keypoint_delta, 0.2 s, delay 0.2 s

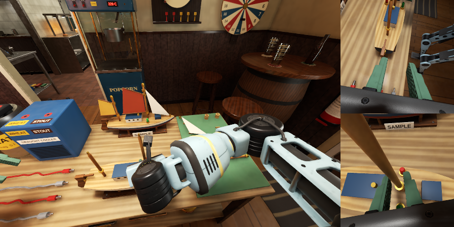R -92 422 237, -27 71 65, 92 0 38, 22. L -424 312 151, 70 71 9, 13 0 -99, 34. Base. Head -8 39. Camera 585, 0 63 77, 100 0 0

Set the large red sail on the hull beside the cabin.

R507496487499499499498499500 E500500
